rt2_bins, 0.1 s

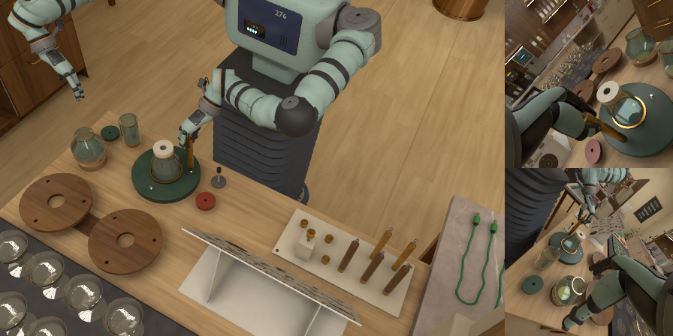R 430 -427 235, 1 0 -100, 21 98 1, 81, tips 13 -10 103, 18 89 104, 3 90 105. L 356 -74 161, 6 -6 -100, -97 21 -8, 11, tips 13 -27 104, 17 -50 106, 3 -51 105. Base. Camera 1005 438 1115, -56 -26 -79, -51 85 8

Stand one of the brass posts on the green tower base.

0 128 128 128 128 128 128 0 128 128 128 128 128 128 128 128 128 128 128 126 128 128 128 255 128 128 128 128 128 128 128 128 128 128 128 128
